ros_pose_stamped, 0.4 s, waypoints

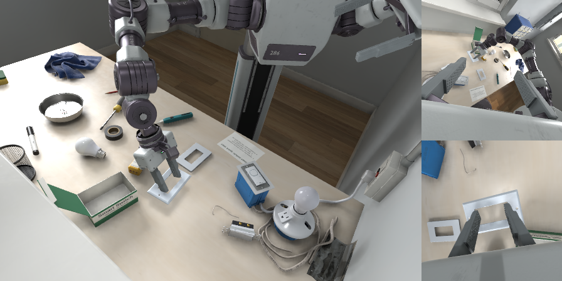R 526 -432 84, 26 33 -91, 79 -61 0, 49. L 509 -94 519, -9 -86 -50, -92 -12 36, 104. Camera 976 -456 697, -70 18 -70, 14 98 11
right_pose: {position: {x: 0.5258, y: -0.4317, z: 0.0844}, orientation: {x: -0.877, y: -0.430, z: -0.193, w: 0.093}}
right_gripper: {position: 0.0492}
left_pose: {position: {x: 0.5092, y: -0.0939, z: 0.5190}, orientation: {x: 0.705, y: -0.503, z: 0.248, w: 0.435}}
left_gripper: {position: 0.1040}

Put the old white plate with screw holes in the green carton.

right_pose: {position: {x: 0.5272, y: -0.5313, z: 0.1089}, orientation: {x: -0.909, y: -0.354, z: -0.203, w: 0.079}}
right_gripper: {position: 0.0560}
left_pose: {position: {x: 0.5088, y: -0.0945, z: 0.5189}, orientation: {x: 0.704, y: -0.503, z: 0.248, w: 0.435}}
